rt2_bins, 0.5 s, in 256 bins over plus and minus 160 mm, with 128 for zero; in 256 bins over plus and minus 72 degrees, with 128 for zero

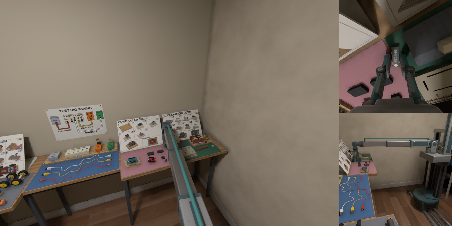R 1083 -208 821, 5 -1 -100, -46 -89 -2, 21. Base. Camera 42 138 1623, 87 -32 -38, -34 -94 0

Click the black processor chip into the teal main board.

0 128 128 129 128 128 128 234 128 128 128
